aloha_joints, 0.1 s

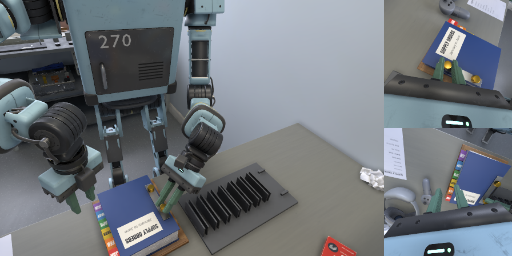R joints 87 43 -89 101 76 -82 -158, 459 -210 905, 1 -1 -100, -61 79 -1, 30. L joints 29 -3 -22 89 34 -72 135, 482 -27 829, 28 -65 -71, -92 -39 0, 18. Torso joints 495. Base. Camera 852 -145 1385, -71 35 -61, 39 92 7
[0.506, -0.053, -0.379, 1.553, 0.602, -1.255, 2.349, 0.17, 1.513, 0.742, -1.560, 1.763, 1.319, -1.437, -2.763, 0.28, 0.495, 0.000, 0.000, 0.000]

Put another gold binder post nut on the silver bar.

[0.506, -0.055, -0.379, 1.532, 0.600, -1.242, 2.340, 0.00, 1.514, 0.741, -1.560, 1.759, 1.321, -1.437, -2.766, 0.28, 0.495, 0.000, 0.000, 0.000]
